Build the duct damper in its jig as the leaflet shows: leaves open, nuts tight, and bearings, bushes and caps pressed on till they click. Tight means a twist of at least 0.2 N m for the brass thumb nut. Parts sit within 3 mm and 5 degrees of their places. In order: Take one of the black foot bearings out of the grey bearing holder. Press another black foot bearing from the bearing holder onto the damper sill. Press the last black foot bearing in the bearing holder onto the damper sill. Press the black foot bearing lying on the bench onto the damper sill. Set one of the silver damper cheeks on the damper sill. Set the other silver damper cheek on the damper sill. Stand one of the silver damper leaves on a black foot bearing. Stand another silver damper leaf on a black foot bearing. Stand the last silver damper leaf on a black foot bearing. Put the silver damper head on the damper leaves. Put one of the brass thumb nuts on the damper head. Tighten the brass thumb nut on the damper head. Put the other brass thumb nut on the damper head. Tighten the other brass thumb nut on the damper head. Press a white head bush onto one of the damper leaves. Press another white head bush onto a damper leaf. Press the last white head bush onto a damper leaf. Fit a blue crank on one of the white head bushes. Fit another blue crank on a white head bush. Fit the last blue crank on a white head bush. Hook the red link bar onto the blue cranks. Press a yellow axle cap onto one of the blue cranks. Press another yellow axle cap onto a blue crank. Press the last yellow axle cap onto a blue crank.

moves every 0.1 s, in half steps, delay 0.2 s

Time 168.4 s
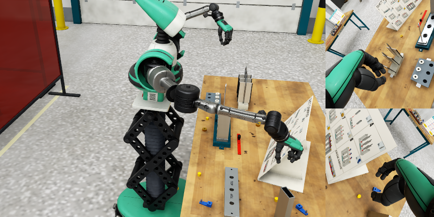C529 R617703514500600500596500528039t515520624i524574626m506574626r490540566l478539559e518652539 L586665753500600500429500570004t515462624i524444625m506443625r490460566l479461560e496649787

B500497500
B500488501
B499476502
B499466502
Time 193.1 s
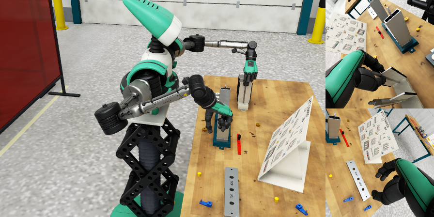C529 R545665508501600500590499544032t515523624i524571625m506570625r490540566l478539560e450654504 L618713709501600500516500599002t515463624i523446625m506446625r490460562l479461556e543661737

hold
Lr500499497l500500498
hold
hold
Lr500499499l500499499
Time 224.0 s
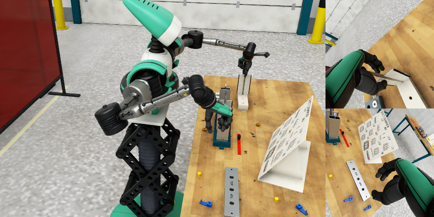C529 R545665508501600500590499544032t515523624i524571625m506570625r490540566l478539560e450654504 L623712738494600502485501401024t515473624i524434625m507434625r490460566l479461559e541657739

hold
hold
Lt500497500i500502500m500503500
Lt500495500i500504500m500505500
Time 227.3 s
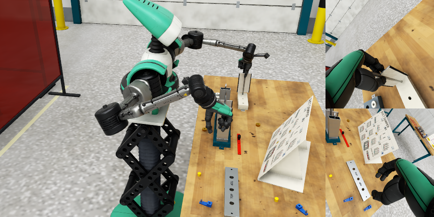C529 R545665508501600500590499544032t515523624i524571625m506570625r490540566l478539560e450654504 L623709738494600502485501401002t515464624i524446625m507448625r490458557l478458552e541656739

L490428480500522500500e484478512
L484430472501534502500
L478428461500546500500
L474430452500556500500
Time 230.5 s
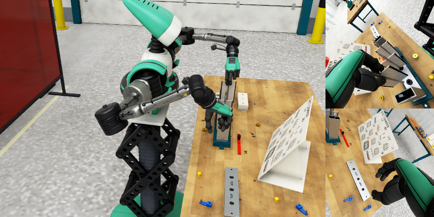C529 R545665508501600500590499544032t515523624i524571625m506570625r490540566l478539560e450654504 L583696663508600497524501597002t515464625i524446625m506448625r490458557l478458552e530653746

L498510501
hold
hold
hold
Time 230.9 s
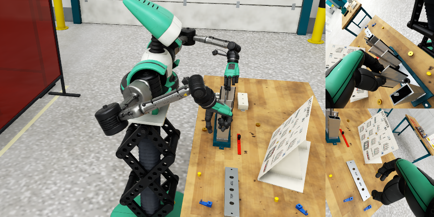C529 R545665508501600500590499544032t515523624i524571625m506570625r490540566l478539560e450654504 L583699663507600497527501596002t515464625i524446625m506448625r490458557l478458552e530654746

hold
hold
L499498498
hold
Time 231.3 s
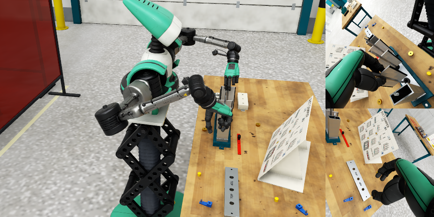C529 R545665508501600500590499544032t515523624i524571625m506570625r490540566l478539560e450654504 L583699663507600497527501596002t515464625i524446625m506448625r490458557l478458552e530654746

hold
L500498500
hold
hold
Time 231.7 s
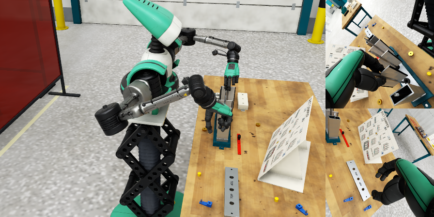C529 R545665508501600500590499544032t515523624i524571625m506570625r490540566l478539560e450654504 L583699663507600497526501596002t515464625i524446625m506448625r490458557l478458552e531654745

L497500500
L494502502500502500500
L491504502
L491504502500502500500
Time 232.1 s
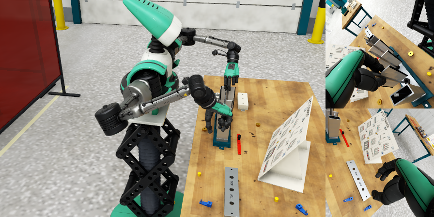C529 R545665508501600500590499544032t515523624i524571625m506570625r490540566l478539560e450654504 L583699663508600497527501596002t515464625i524446625m506448625r490458557l478458552e530654746

L491504502
L491506502500502500500
L493506500
L496504501
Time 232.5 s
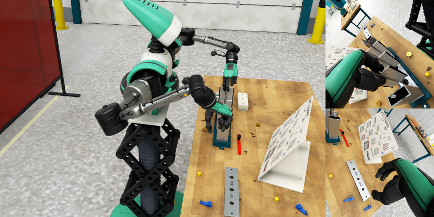C529 R545665508501600500590499544032t515523624i524571625m506570625r490540566l478539560e450654504 L580701663507600497528501596002t515464625i524446625m506448625r490458557l478458552e529654746

L497504500
L500504500
L500504500
L500506500
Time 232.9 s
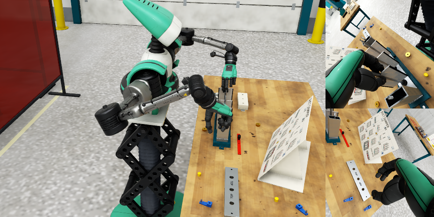C529 R545665508501600500590499544032t515523624i524571625m506570625r490540566l478539560e450654504 L580702663507600497529501596002t515464625i524446625m506448625r490458557l478458552e529654746

L498508501
L498508501
L500510500
L500510500
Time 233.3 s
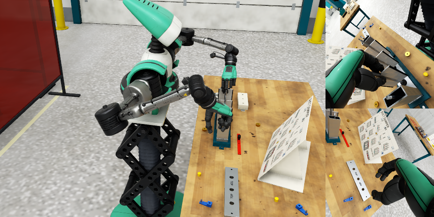C529 R545665508501600500590499544032t515523624i524571625m506570625r490540566l478539560e450654504 L580704664507600497529501596002t515464625i524446625m506448625r490458557l478458552e529654746

L500510500
L498510501
L498510501t499492498
L498510501
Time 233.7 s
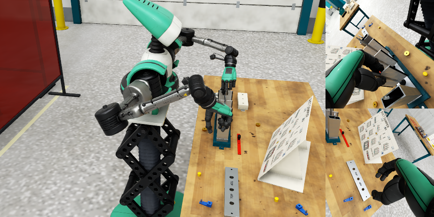C529 R545665508501600500590499544032t515523624i524571625m506570625r490540566l478539560e450654504 L580706664507600497529501596002t515464625i524446625m506448625r490458557l478458552e529655746

L500510500
L500508500
L500508500
L500506500
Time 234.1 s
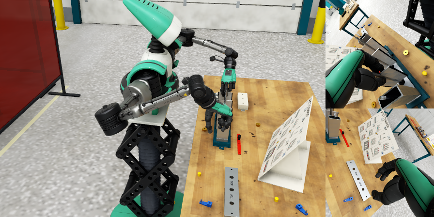C529 R545665508501600500590499544032t515523624i524571625m506570625r490540566l478539560e450654504 L580709664507600497529501596002t515464625i524446625m506448625r490458557l478458552e529655746

L500504500
hold
hold
hold
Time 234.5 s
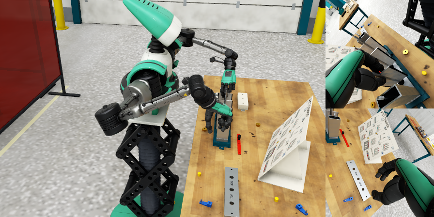C529 R545665508501600500590499544032t515523624i524571625m506570625r490540566l478539560e450654504 L580710664507600497529501596002t515464625i524446625m506448625r490458557l478458552e529656746

Lt499496499i499502500m500503499
Lt500501500i500501500m500501500
Li500499500m500499500
Lt500501500i500498500m500498500
Lt500501500i500497500m500497500
Lt500503500i500497500
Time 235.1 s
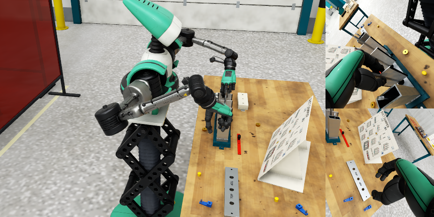C529 R545665508501600500590499544032t515523624i524571625m506570625r490540566l478539560e450654504 L580710664507600497529501596006t515466625i524445626m506447626r490458557l478458552e529656746

Lt500507500i500492500m500490500r500500502l500501501
Lt500504500r500503504l500500503
Lr500502506l500501504
Lr500500504
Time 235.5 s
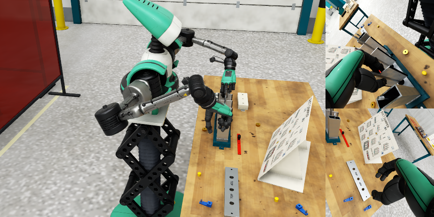C529 R545665508501600500590499544032t515523624i524571625m506570625r490540566l478539560e450654504 L580709664507600497529501596016t515471625i524439626m506440626r490458558l478459552e529656746

Lt500500499r500501503
Lr500500502l501502503
Lr500500502
Lr500500502l501501503
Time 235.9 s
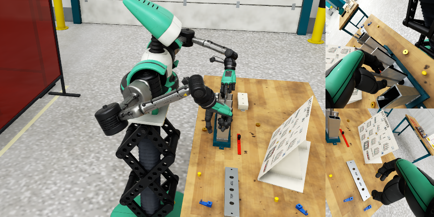C529 R545665508501600500590499544032t515523624i524571625m506570625r490540566l478539560e450654504 L580709664507600497529501596020t515471624i524436626m506436626r490460564l478460557e529656746

Lr500500502
hold
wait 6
R501504502500496500500t500493500i500506500m500506500 L500494500
R504512502500488500500t500488500i500512500m500512500 L500484500
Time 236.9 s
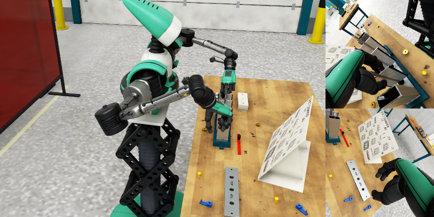C529 R545665508501600500590499544032t515523624i524571625m506570625r490540566l478539560e450654504 L580709664507600497529501596021t515471624i524436626m506436626r490460566l479461559e529656746

R508524504500476500500t500484500i500516500m500516500 L500472500
R512534506500464500500t500484500i500516500m500516500 L500460500
R517546510500452500500 L500446500
R518554511501444502500 L500434500
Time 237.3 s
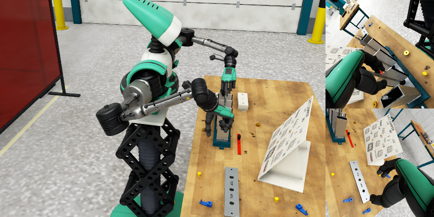C529 R547671509501600500578500562071t515505624i524590625m506590625r490540566l478539560e453654503 L580702664508600497529501596021t515471624i524436626m506436626r490460566l479461559e528655747

R521558512503440500500 L500432500500500500500
R521558512502438499500 L501432504500498500500
R521560512500438500500 L502436519500490500500
R520560510500438500500 L500440537501480502500
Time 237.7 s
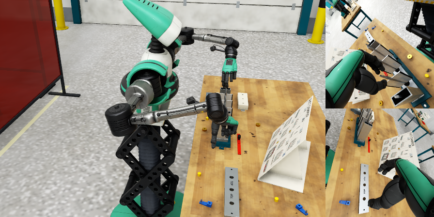C529 R551682511500600500549499587076t515501624i524592625m506592625r490540566l478539560e462653500 L580690664508600497528501596021t515471624i524436626m506436626r490460566l479461559e528653746

R520558513502438499500 L499450558501468504500
R520558513502438499500 L498456574501458504500
R520558513500438500500 L499462591501450504500
R520558510500438500500 L499466601501444504500
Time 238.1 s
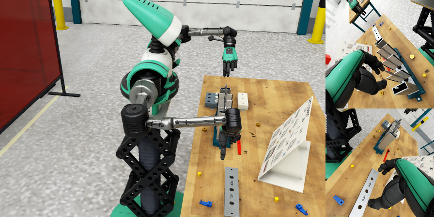C529 R556697514500600501499499600076t515501624i524593625m506592625r490540566l478539560e476652497 L579677678506600499501501600021t515471624i524436626m506436626r490460566l479461559e518651750

R520558510500438500500 L499468606501442504500e416504515
R521558512500438500500 L499468606501440504500e423508508
R521560512500438500500 L498468604501442504500e432508503
R521560512500438500500e574508515 L500470600501444504500
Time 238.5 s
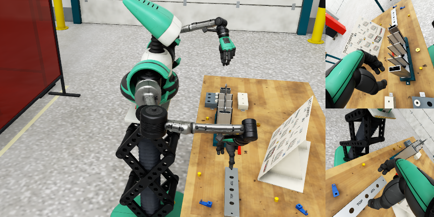C529 R560708516500600500460500591076t515501624i524593625m506592625r490540566l478539560e492654498 L579671698504600500464501593021t515471624i524436626m506436626r490460566l479461559e500651753

R521558512500438500500 L499474586500452503500
R523556510500438500500 L499478568500462503500
R521560512500438500500 L499486546500474503500
R521560512502440499500 L500492527501486502500
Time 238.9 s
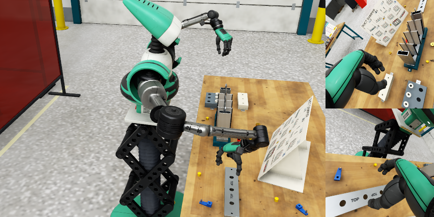C529 R565721519500600500423500564076t515501624i524593625m506592625r490540566l478539560e506657502 L578666716501600500433501574021t515471624i524436626m506436626r490460566l479461559e490652753

R519560508502444499500 L501496512501494502500
R516560508500452500500
R512554506499464498500e536512521
R508546507499474498500
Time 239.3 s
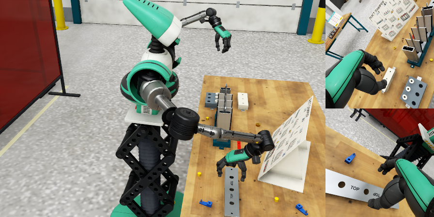C529 R569734521500600501404499527076t515501624i524593625m506592625r490540566l478539560e517662507 L578665720500600500428500569021t515471624i524436626m506436626r490460566l479461559e489652753

R504532502499486498500
R501522502
R500508500
hold
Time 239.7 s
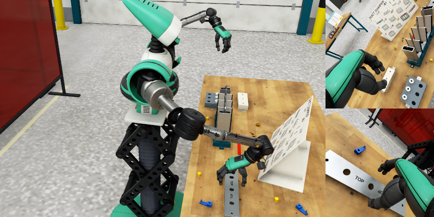C529 R570742522500600500401500515076t515501624i524593625m506592625r490540566l478539560e520663510 L578665720500600500428500570021t515471624i524436626m506436626r490460566l479461559e489651753

hold
R500504497
R502508496501500502500
R504516495502500503500
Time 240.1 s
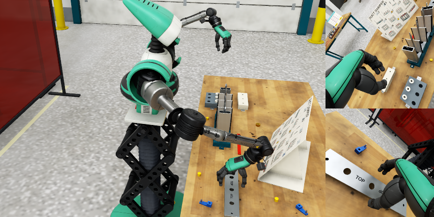C529 R570742521500600500401500515076t515501624i524593625m506592625r490540566l478539560e520664510 L578665720500600500428500570021t515471624i524436626m506436626r490460566l479461559e489651753

R504522495
R502526496501500502500
R500526497
R500518500
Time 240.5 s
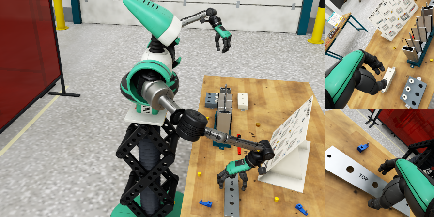C529 R571747520498600501401498515076t515501624i524593625m506592625r490540566l478539560e522666512 L579665720500600500428500570021t515471624i524436626m506436626r490460566l479461559e489651753

R500510500
hold
hold
Rt500504500i500496500m500497500
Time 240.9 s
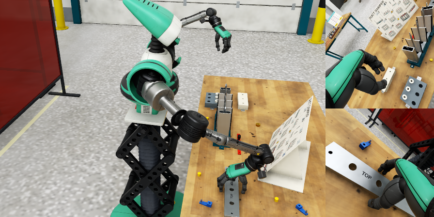C529 R571750520498600501401498515076t515501624i524593625m506592625r490540566l478539560e523667513 L578665720500600500428500570021t515471624i524436626m506436626r490460566l479461559e489651753

Rt500506500i500493500m500495500
Rt500506500m500495500
Rt500505500i500494500m500495500
Rt500505500i500494500m500495500
Rt500505500i500494500m500495500
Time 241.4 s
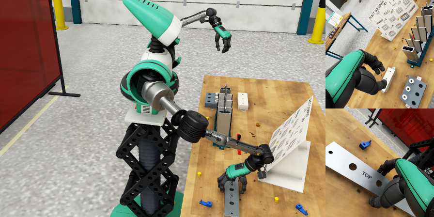C529 R571750520498600501401498515065t515507624i524586625m506587625r490540566l478539560e523667513 L578665720500600500428500570021t515471624i524436626m506436626r490460566l479461559e489651753

R500500500t500505500i500500501m500495500
Rt500504500m500499500
Rt500501500i500499500
Rt500509499i499493499m500495499r500500499l501500499
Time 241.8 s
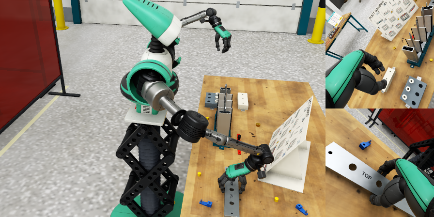C529 R571750520498600501401498515056t515512624i524584626m506584625r490540566l478539560e523667513 L578665720500600500428500570021t515471624i524436626m506436626r490460566l479461559e489651753

Rt501518498i499489499m500490498r500500497l501500497
Rt501524496i499487499m500487498
Rr500500497l501500497
Rt501524495i499486498m500486497r500500497l501501497
hold
Rr500500497l500500498
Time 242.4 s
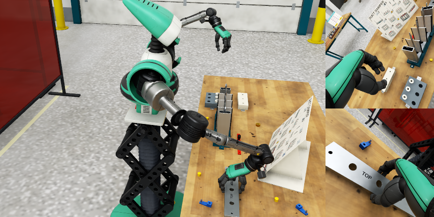C529 R571750520498600501401498515053t515514624i524582625m506582625r490540562l479539556e523667513 L578665720500600500428500570021t515471624i524436626m506436626r490460566l479461559e489651753

Rl500500498
Rr500501497l500500498
hold
Rl500501499
hold
Rr500501499l500501499
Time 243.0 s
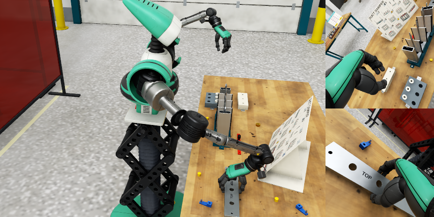C529 R571750520498600501401498515052t515514624i524582625m506582625r490542557l478541551e523667513 L578665720500600500428500570021t515471624i524436626m506436626r490460566l479461559e489651753

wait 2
R500492500r500501499l500501499
R500482500
R501462502
R500442507
R502420516
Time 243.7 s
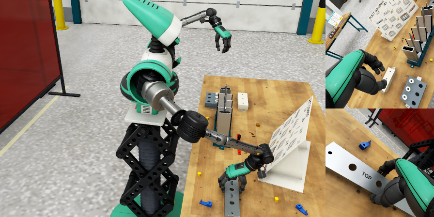C529 R571748520498600501401498515053t515514624i524581625m506581625r490542556l478542551e522666512 L579665720500600500428500570021t515471624i524436626m506436626r490460566l479461559e489651753

R501400524e489462486
R502390533e494458489
R503386540e494462492
R505384544t502525495i499487499e498460497
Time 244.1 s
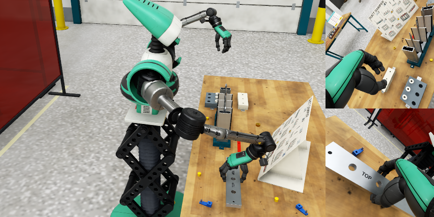C529 R571731524499600501401499515053t515514624i524581625m506581625r490543556l478542550e519659509 L579665720500600500428500570021t515471624i524436626m506436626r490460566l479461559e489652753

R504384545e504446502
R504384545e509422508
R502386546e512410519
R503388548e511408524
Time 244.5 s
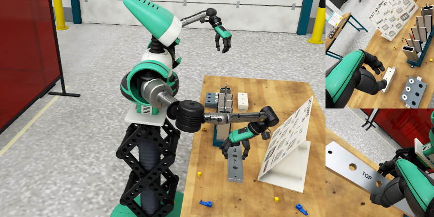C529 R572704534499600501401498515053t515514624i524581626m506581625r490543556l478542550e520647509 L579665720500600500428500570021t515471624i524436626m506436626r490460566l479461559e489652753

R502396553e513418530
R505410564e517436532
R505434576e524456535
R505458594e532470539
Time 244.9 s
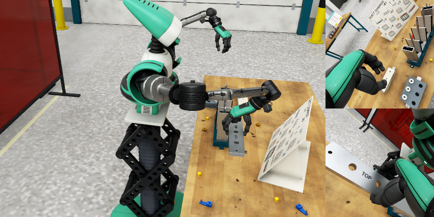C529 R572683546499600501401498515053t516514624i524581626m506581625r490543556l478542550e522630515 L579665720500600500428500570021t515471624i524436626m506436626r490460566l479461559e489652753

R507476605e538478544
R507490615e543484550
R507494620e547490555
R507496620e547492562
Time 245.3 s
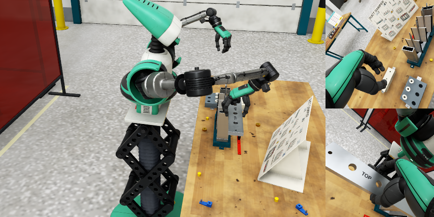C529 R573677565498600501401498515053t516514624i524581626m507581625r490543556l478542550e530625524 L579665720500600500428500570021t515471624i524436626m506436626r490460566l479461559e489652753

R507496620e546494568
R506498621e544498572
R506496621e542498579
R506496621e539500586
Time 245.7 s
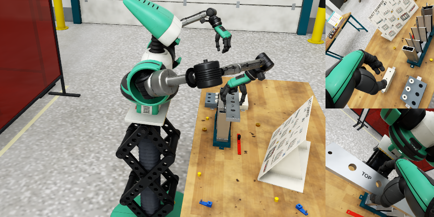C529 R574677590498600501401497515053t516514624i524581626m507581625r490543556l478542550e540624539 L579665720500600500428500570021t515471624i524436626m506436626r490460566l479461559e489652753

R509496621e541524584
R509496621e541538587
R507498620e531534594
R507502612e524536595
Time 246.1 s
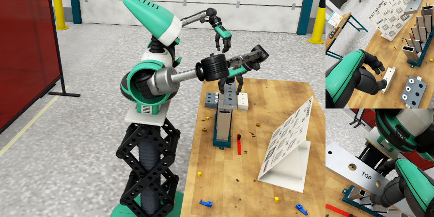C529 R576677620497600501401497515053t516514624i524581626m507581625r490543556l478542550e548628557 L579665720500600500428500570021t515471624i524436626m506436626r490460566l479461559e489652753

R506510601e519550588
R505516576e512548569
R502520553e507536552
R502518526e505526526
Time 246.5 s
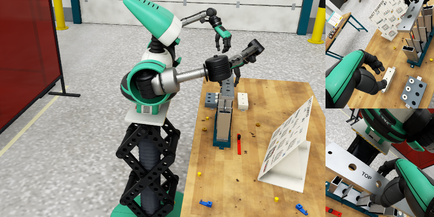C529 R576679639497600501401497515053t515514624i524581626m506581625r490543556l478542550e552637576 L579665720500600500428500570021t515471624i524436626m506436626r490460566l479461559e489652753

R502514509e504516512
R500504500e502500503
R499500498
hold
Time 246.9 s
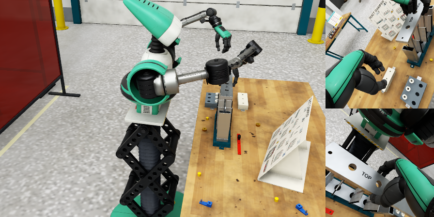C529 R577683645497600502401497515053t516514624i524581626m506581625r490543556l478542550e552641580 L579665720500600500428500570021t515471624i524436626m506436626r490460566l479461559e489652753

hold
hold
R500498500
R500500500
R500504500
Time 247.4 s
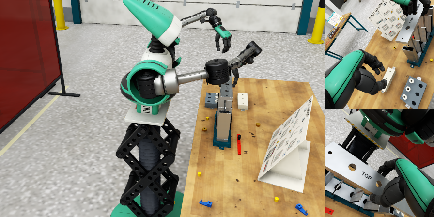C529 R577684645497600502401497515053t516514624i524581626m506581625r490543556l478542550e552640579 L579665720500600500428500570021t515471624i524436626m506436626r490460566l479461559e489652753

R499506498
R499506498
R499506498
R500506500
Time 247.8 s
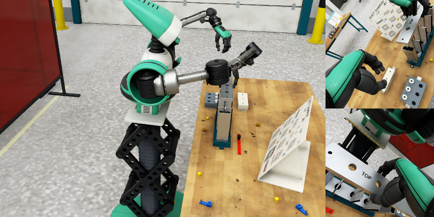C529 R577686645497600502401497515053t516514624i524581626m506581625r490543556l478542550e553642579 L579665720500600500428500570021t515471624i524436626m506436626r490460566l479461559e489652753

R500506500
R500506500
R497506500
R497506500
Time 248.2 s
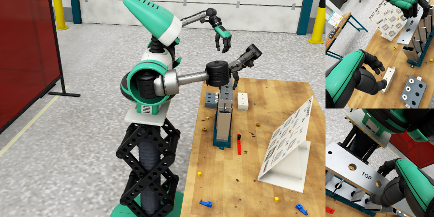C529 R577688645497600502401497516053t516514624i524581626m506581625r490543556l478542550e553643579 L579665720500600500428500570021t515471624i524436626m506436626r490460566l479461559e489652753

R499506498
R499506498
R499506498
R498506501
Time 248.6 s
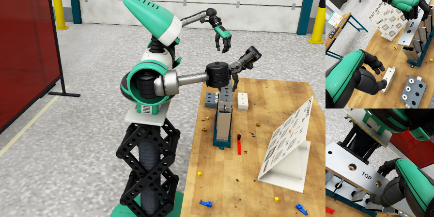C529 R577691644497600502401497516053t516514624i524581626m506581625r490543556l478542550e553644579 L579665720500600500428500570021t515471624i524436626m506436626r490460566l479461559e489652753

R498506501
R498506501
R499506498e503514500
R499502498
